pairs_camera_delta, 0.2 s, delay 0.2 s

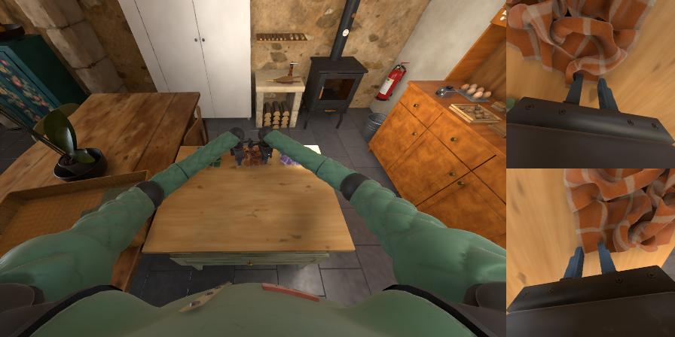R 69 -50 1083, 0 64 77, -29 -74 61, 27. L -89 -44 1077, 0 63 77, 28 74 -61, 28. Base. Head 0 50. Camera 1608, 0 -64 -77

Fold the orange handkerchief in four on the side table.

R: position x=+0 y=+2 z=+3 | L: position x=+0 y=+2 z=+3 rotation rx=+0.1 ry=+0.0 rz=-0.1
